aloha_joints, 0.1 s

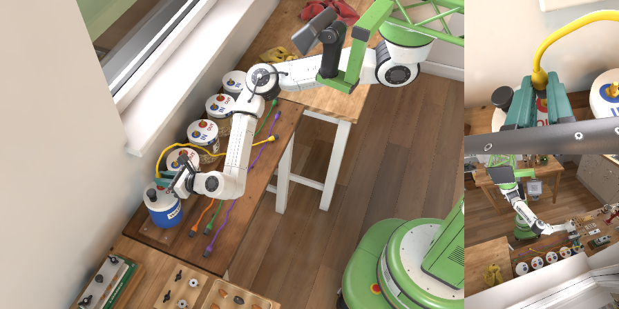R joints -26 79 -120 81 17 -88 -58, 788 540 998, 91 18 -37, 19 -98 0, 18. Torso joints 490. Base. Camera 136 978 2041, 39 -48 -78, -81 -59 -5
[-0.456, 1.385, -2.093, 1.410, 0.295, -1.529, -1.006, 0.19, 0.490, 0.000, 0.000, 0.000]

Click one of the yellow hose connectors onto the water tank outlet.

[-0.463, 1.370, -2.100, 1.392, 0.287, -1.522, -0.999, 0.00, 0.490, 0.000, 0.000, 0.000]
